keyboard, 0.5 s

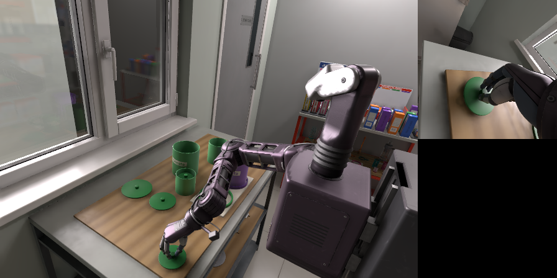R -53 635 509, -7 100 -2, -97 -8 -24, 10, tips 12 28 105, 20 49 106, 6 51 106, -8 34 55, -18 32 50. Base. Camera 667, 4 43 90, 100 -9 0

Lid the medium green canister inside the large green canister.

> r37 w15 e1 x10 thumb 0 10 -3 index -1 -5 -2 middle 0 -6 -2 ring 0 0 -4 little 1 0 -3
